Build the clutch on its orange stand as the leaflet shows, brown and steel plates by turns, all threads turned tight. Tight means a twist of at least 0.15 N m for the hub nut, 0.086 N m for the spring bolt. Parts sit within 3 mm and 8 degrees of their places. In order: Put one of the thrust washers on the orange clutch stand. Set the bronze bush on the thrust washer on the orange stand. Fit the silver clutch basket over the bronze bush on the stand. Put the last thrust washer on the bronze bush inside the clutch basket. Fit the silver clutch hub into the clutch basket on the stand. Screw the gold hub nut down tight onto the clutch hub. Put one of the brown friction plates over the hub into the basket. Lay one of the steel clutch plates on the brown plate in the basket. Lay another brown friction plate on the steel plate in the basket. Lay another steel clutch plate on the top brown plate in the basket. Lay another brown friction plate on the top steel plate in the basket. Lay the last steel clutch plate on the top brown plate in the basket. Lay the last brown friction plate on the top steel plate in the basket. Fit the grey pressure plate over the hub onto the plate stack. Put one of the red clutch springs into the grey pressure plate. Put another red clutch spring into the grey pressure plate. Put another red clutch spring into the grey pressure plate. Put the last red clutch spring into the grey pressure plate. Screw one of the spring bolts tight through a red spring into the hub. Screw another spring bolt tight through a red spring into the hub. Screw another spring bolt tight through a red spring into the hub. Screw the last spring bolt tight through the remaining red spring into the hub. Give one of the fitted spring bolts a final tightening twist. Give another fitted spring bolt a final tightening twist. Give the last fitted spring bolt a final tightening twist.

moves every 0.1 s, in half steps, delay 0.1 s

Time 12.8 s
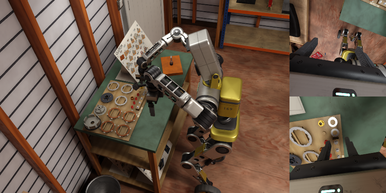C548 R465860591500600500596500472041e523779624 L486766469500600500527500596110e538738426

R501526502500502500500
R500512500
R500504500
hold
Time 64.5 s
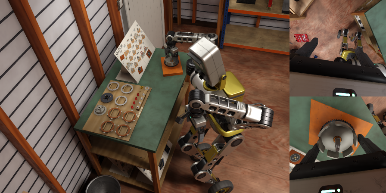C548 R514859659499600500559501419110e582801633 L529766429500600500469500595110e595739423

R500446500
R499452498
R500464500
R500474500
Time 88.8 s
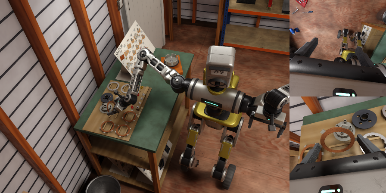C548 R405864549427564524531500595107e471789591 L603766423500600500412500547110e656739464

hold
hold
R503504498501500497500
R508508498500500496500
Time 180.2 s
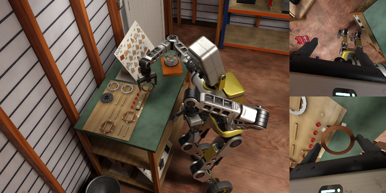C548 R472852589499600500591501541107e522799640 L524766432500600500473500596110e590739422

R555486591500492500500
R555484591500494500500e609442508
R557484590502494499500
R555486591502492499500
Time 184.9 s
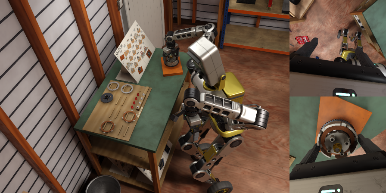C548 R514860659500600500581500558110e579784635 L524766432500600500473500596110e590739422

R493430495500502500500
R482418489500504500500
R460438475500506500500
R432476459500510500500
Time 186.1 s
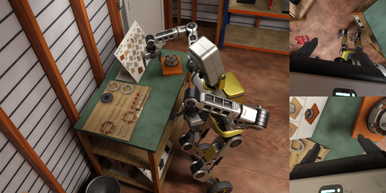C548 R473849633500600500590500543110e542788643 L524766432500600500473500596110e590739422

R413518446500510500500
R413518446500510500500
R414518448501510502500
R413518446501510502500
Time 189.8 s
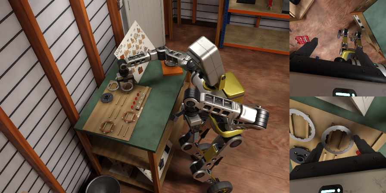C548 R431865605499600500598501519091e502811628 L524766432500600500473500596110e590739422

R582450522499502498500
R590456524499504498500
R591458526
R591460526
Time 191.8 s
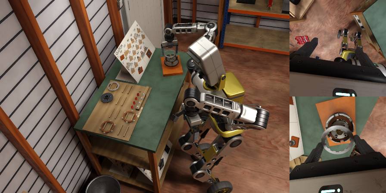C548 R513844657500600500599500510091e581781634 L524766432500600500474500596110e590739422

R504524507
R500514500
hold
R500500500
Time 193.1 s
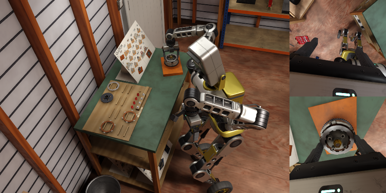C548 R514856659500600500599500510091e580783635 L524766432500600500473500596110e590739422

hold
R500496500
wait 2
R500502500
hold
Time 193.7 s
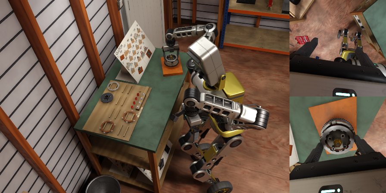C548 R514855659500600500599500510091e580783635 L524766432500600500473500596110e590739422

hold
hold
R499498498
R499496498
R500498500
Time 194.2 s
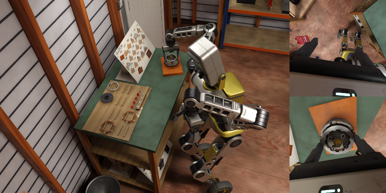C548 R513855658500600500599500510091e580783635 L524766432500600500473500596110e590739422

R500502500
R500504500
hold
hold
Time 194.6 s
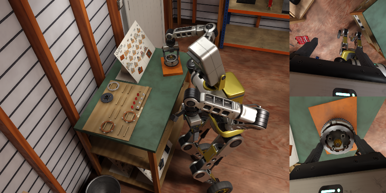C548 R513855658500600500599500510091e579783635 L524766432500600500473500596110e590739422

hold
R500500500500500500519
hold
hold
hold
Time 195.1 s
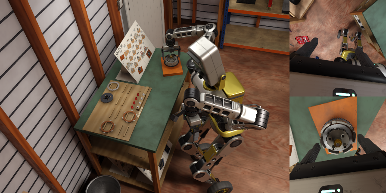C548 R513855658500600500599500510110e579783635 L524766432500600500473500596110e590739422

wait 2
R500470500
R497442495e506490494
R484440472500498500500e501490497
R464452447
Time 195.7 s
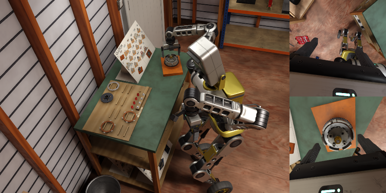C548 R513847657500600500599500510110e580781634 L524766432500600500474500596110e590739422

R450476430
R444500419
R441512414498498501500
R443514413
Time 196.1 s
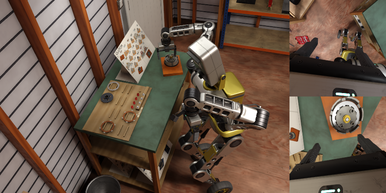C548 R502844641500600501599500512110e572780637 L524766432500600500473500596110e590739422

R443512413500498500500e433516525
R441512414500498500500
R441512414500498500500
R441512414
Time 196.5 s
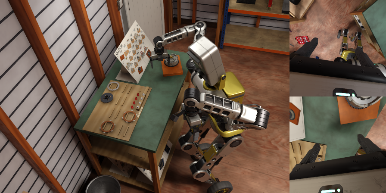C548 R489846622500600501599500513110e555784642 L524766432500600500474500596110e590739422

R441512414498498501500
R443514413
R442512416500498500500
R442512416
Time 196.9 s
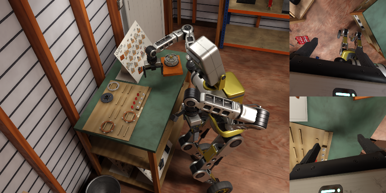C548 R477849602500600500599500514110e533793643 L524766432500600500474500596110e590739422

R441512414500498500500
R443512413
R443512413500498500500
R441512414
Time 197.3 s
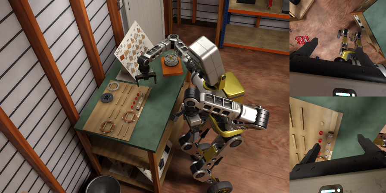C548 R464852583500600500599499515110e510806634 L524766432500600500474500596110e590739422

R441514414498498501500e413534435
R443514413
R443512413501496502500
R443512413
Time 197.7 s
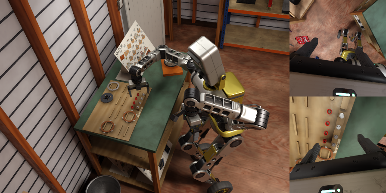C548 R451854564500600500599500516110e492813618 L524766432500600500473500596110e590739422

R445514417
R445516421
R454528432498498501500
R465540448
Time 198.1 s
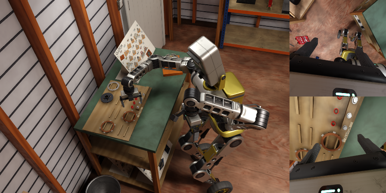C548 R439858545501600500598499518110e481817600 L524766432500600500473500596110e590739422

R477548469
R488548484499498503500
R495538491
R498526497
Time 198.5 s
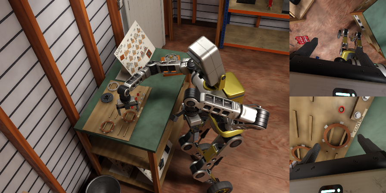C548 R435868539500600500598500519110e480821595 L524766432500600500474500596110e590739422

R500514500500500500500
hold
R500500500
hold
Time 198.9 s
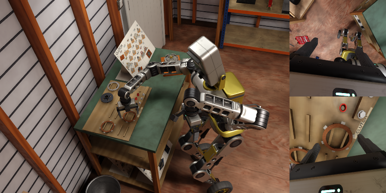C548 R435870539500600500598500519110e480822595 L524766432500600500473500596110e590739422

R500502500
R498512501
R498522501
R500524500500502500500
R500518500
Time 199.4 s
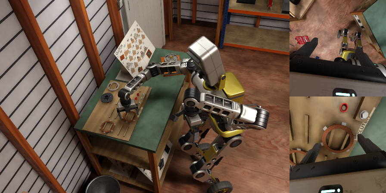C548 R435874539500600500598500519110e481823594 L524766432500600500474500596110e590739422

R500508500
hold
hold
R501500502500500500497
R501500502500500500496
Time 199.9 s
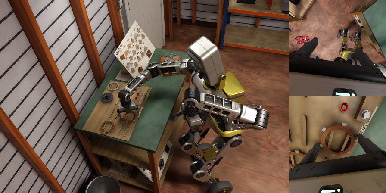C548 R435875539500600500598500518110e481824594 L524766432500600500473500596110e590739422

hold
hold
R500488500
R501466502500498500500e497482506
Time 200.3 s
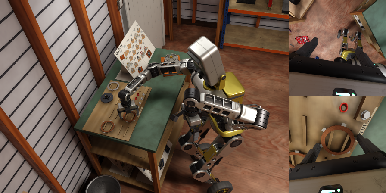C548 R435874539500600500598500518107e481823595 L524766432500600500473500596110e590739422

R512448516500496500500e502476524
R529442541500494500500e512472549
R542450564500492500500
R553464580500492500500
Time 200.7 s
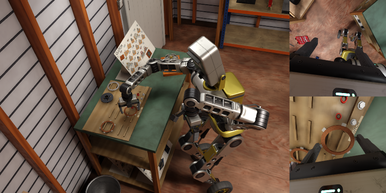C548 R440863547499600500597501523107e483818605 L524766432500600500473500596110e590739422

R560478588499492498500
R561482589499490498500
R561482589499490498500
R561482589502492499500
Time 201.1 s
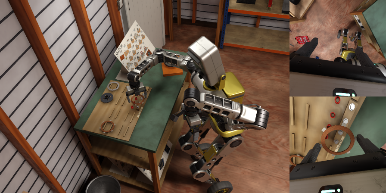C548 R453858567499600499596501529107e497813624 L524766432500600500473500596110e590739422

R562484591502492499500
R559484590499490498500
R559482590499490498500
R561482589500492500500
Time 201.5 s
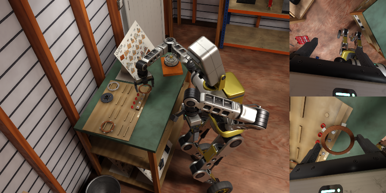C548 R467854587500600500593500536107e518802638 L524766432500600500473500596110e590739422

R561482589500492500500
R561482589499492498500
R562482591499490498500e608444507
R560482592502490499500
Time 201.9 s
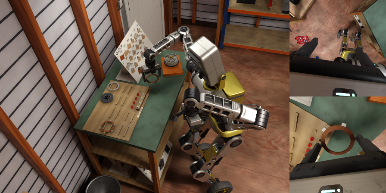C548 R480851607500600499590500543107e542788643 L524766432500600500474500596110e590739422

R559482590500492500500
R561482589500492500500
R561482589500490500500
R559482590502490499500
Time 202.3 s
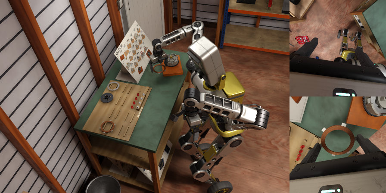C548 R493847628500600499587501549107e563780640 L524766432500600500473500596110e590739422

R559482590502490499500e568494477
R561482589500490500500
R558484584500492500500
R550488575502492499500
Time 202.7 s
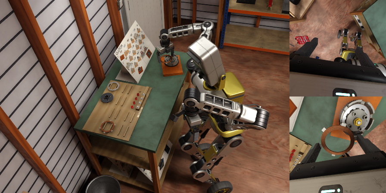C548 R506843647499600499584501555107e577779635 L525766432500600500473500596110e590739422

R541500562502492499500
R532516546
R520526530500498500500
R508528514
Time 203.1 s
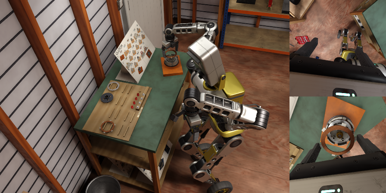C548 R513846658500600500582501558107e580780634 L524766432500600500474500596110e590739422

R502520503502498499500
R500508500
R500502500
hold
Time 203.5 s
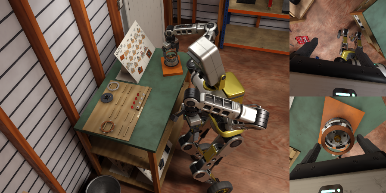C548 R514848659500600500581500559107e580780634 L524766432500600500473500596110e590739422

hold
R500516500
R500532500
R500532500
R500522500500502500500
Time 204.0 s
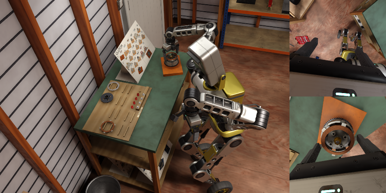C548 R514854659500600500581500559107e579782635 L524766432500600500474500596110e590739422

R500510500
hold
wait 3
R500502500
R500506500
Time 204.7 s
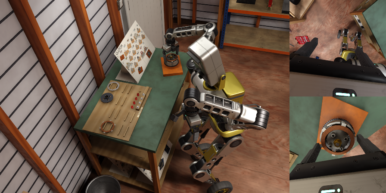C548 R513855659500600500582500558107e579782635 L524766432500600500474500596110e590739422

R500510500
R500512500
R500512500
R500510500e499510503
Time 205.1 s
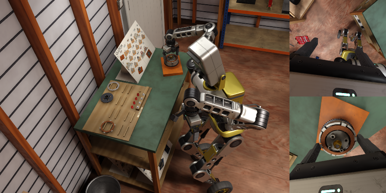C548 R513857659500600500582500558107e579782635 L524766432500600500474500596110e590739422

R500510500
R500508500
R500504500
hold
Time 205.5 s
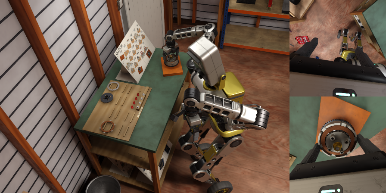C548 R514859659500600500582500558107e579784636 L524766432500600500473500596110e590739422

hold
R500500500500500500503
hold
R500492500
R500468500
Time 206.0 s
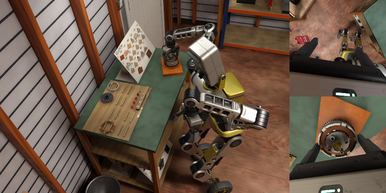C548 R513858659500600500582500558110e579784635 L524766432500600500473500596110e590739422

R499444498500506500500
R492432498500526500500
R477434497500552500500
R455452494500574500500
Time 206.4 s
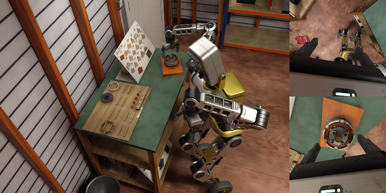C548 R511845658500600500592500540110e578779634 L525766432500600500473500596110e590739422

R436474489500586500500e448486518
R427492487500590500500e441498522
R430502487500588500500
R438506490500578500500
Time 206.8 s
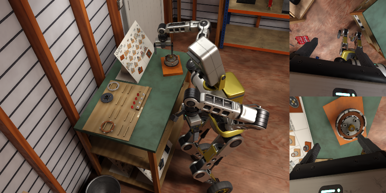C548 R497842656500600500597500475110e566777638 L524766432500600500473500596110e590739422

R449508492500562500500
R464512493500534500500
R479512496
R492508498
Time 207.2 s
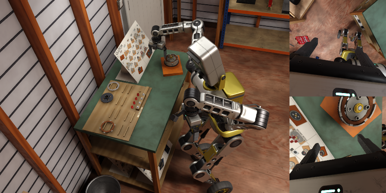C548 R488844654500600500585499448110e558778640 L524766432500600500474500596110e590739422

hold
hold
hold
B500500504
B500500515
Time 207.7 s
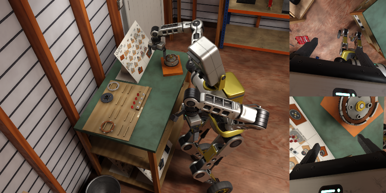C548 R487844653500600500586500449110e557778640 L525766431500600500473500596110e591739422

B500500530
R497500499 L502500499 B500500544
B500500555
R499500498 B500500563
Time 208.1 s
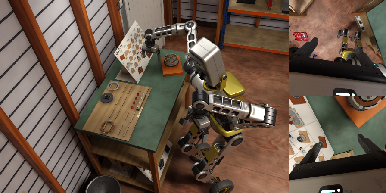C548 R471844642500600500592500460110e542778637 L536766426500600500461500592110e603739425

R499500498 B500500568
L502500499 B500500571
B500500570
B500500565
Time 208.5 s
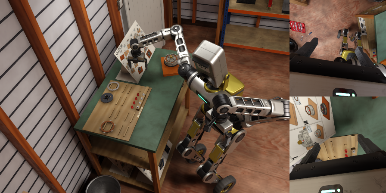C548 R447844616500600500598500480110e517778628 L558766420500600500442500582110e623739433

B500500556
B500500546
R501500502 L498500501 B500500534
B500500519
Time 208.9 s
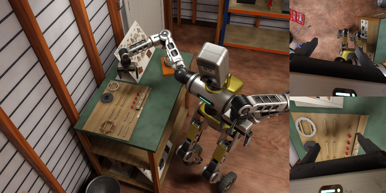C548 R435844597500600500600500495110e502778619 L572766419500600500431500572110e635739441

R501500502 L497500499
R501500502
R501500502
hold
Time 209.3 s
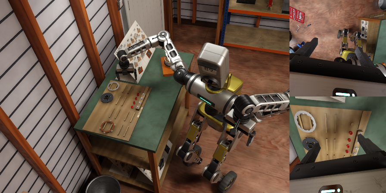C548 R434844596500600500600500496110e502778618 L573766419500600500430500572110e635739442

hold
R478514513
R454530524
R436544533
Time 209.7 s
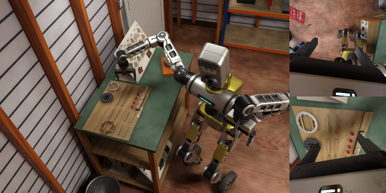C548 R429847599500600500600500496110e497780617 L573766419500600500430500572110e635739442

R427550538
R425552541
R425550541
R430546538
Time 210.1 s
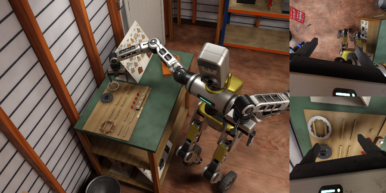C548 R413858607501600499600499496110e483790611 L573766419500600500430500572110e635739442

R438540533
R452538525
R466538517
R481534511
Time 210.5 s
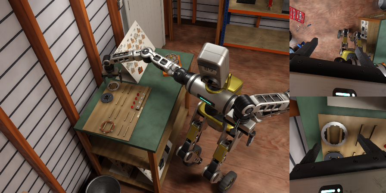C548 R402867613501600499600499496110e472800602 L573766419500600500430500572110e635739442

R491526505
R498514501
R500504500
hold
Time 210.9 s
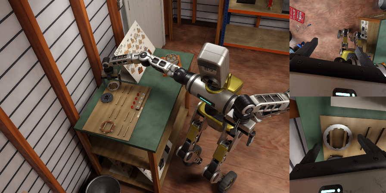C548 R401871613501600500600499496110e470802600 L573766419500600500430500572110e635739442

hold
R499512498500502500491
R502522499500506500500
R502522499
R502516499
